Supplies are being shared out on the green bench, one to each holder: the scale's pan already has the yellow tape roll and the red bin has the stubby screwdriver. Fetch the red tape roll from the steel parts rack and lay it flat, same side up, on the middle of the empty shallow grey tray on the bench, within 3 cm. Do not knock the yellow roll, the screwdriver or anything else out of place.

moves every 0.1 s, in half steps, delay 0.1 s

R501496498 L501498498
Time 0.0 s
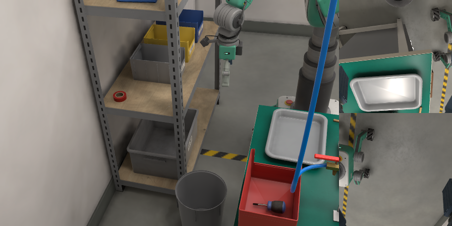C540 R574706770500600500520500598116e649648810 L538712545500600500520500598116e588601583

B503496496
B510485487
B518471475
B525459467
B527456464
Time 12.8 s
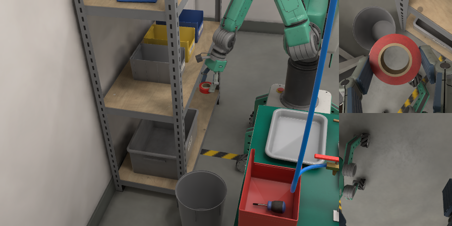C540 R582757804500600500533500594116e662698834 L527764600467592481447499585060e588646635

L535458389498470499500
L537458390498470499500e504500509
L542458393498470499500
L549458397498468499500
L557458399498468499500
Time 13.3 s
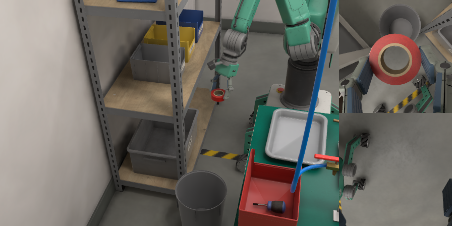C540 R582757804500600500533500594116e662698834 L537755574474593473427499569060e591644633

L564458403498468499500
L573460408498468499500
L577462413498466499500
L582464416498466499500
L587468416498466499500
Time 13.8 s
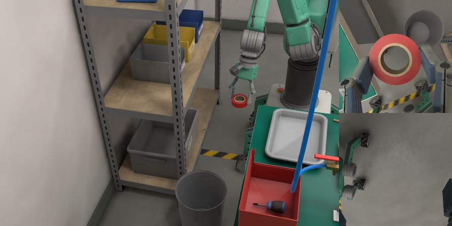C540 R582757804500600500533500594116e662698834 L556745552482593467411499546060e593643630

L589472417498466499500e483502481
L589476417498464499500
L587482416498464499500
L586488413498464499500
L587500411498464499500
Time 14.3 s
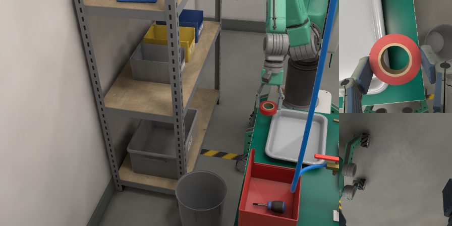C540 R582757804500600500533500594116e662698834 L578741532492592463402499517060e591642620

L584512412499464497500
L570530425499468497500
L555542439498474499500
L537546459498484499500
L524544474498490499500
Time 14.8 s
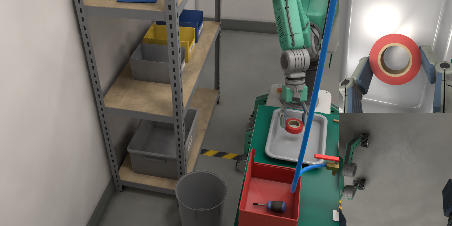C540 R582757804500600500533500594116e662698834 L594749515502593462400500493060e588643599

L512536486
L506528494
L502518497
L501510498
L501504498
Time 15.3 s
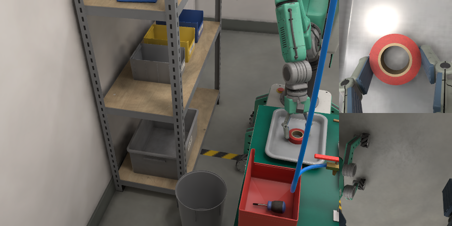C540 R582757804500600500533500594116e662698834 L596756514503592461400500491060e589644592

hold
hold
L503504499502500501530
L503502499
hold
hold
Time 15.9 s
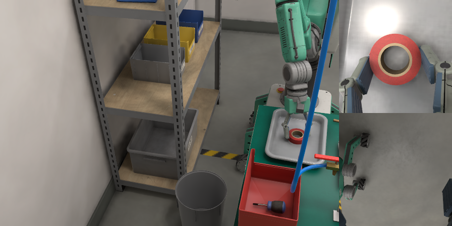C540 R582757804500600500533500594116e662698834 L596756514503592462400500491067e589644592

L501498498
L501490498
L502472501
L502452505500500500526
L500426516
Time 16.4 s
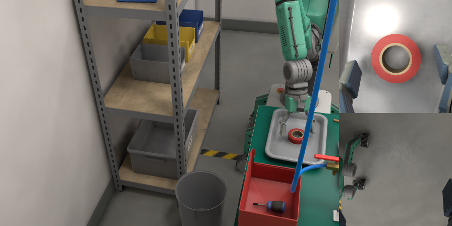C540 R582756804500600500533500594116e662698834 L596751514503592462400500491103e588644596

L498412529e476500595
L497406542
L497414549
L498428547
L499448538
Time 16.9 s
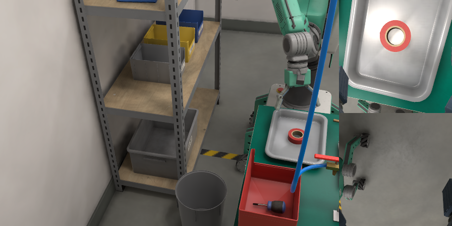C540 R582757804500600500533500594116e662698834 L595730524503592461400500491116e585644621

L499472522
L501490507
hold
hold
hold
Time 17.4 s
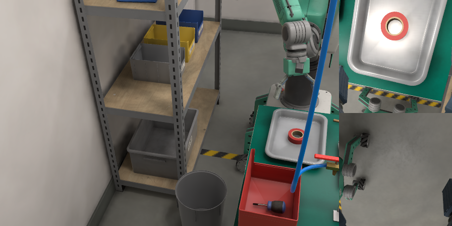C540 R582757804500600500533500594116e662698834 L595726527503592462400500491116e585645626

hold
hold
L502502497
hold
L501500498
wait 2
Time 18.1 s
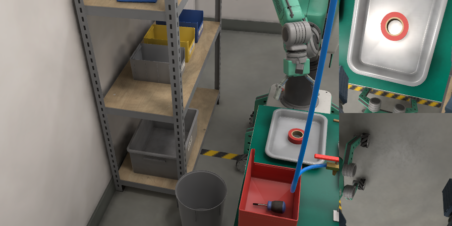C540 R582757804500600500533500594116e662698834 L595727527503592462400500491116e585645625

hold
hold
hold
hold
hold
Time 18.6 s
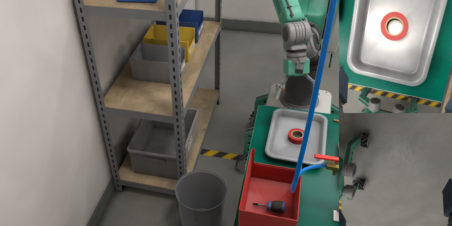C540 R582757804500600500533500594116e662698834 L595727527503592462400500491116e585645625

hold
hold
hold
hold
hold
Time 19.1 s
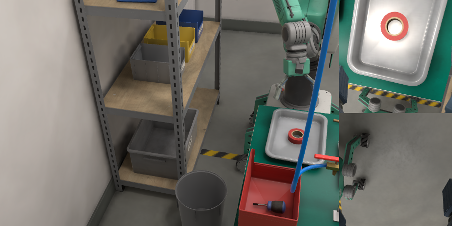C540 R582757804500600500533500594116e662698834 L595727527503592462400500491116e585645625

done
